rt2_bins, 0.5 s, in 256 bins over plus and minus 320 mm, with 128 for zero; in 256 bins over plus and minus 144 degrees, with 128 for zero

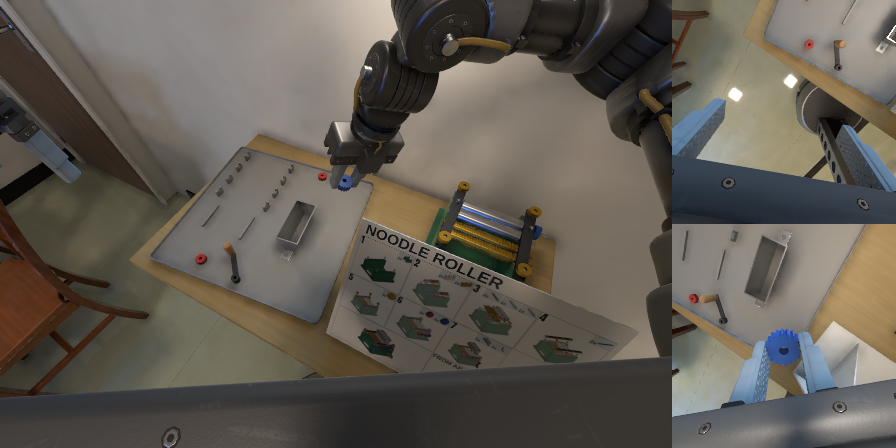R 477 -39 286, 10 28 -96, 25 -94 -25, 29. L 421 400 396, 0 0 -100, -17 -98 0, 110. Base. Head -3 56. Camera 120 -3 673, 56 -3 -83, -5 -100 0

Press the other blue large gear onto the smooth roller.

0 130 103 136 139 126 123 255 128 128 128 128 128 128 0 128 128 128 128 128
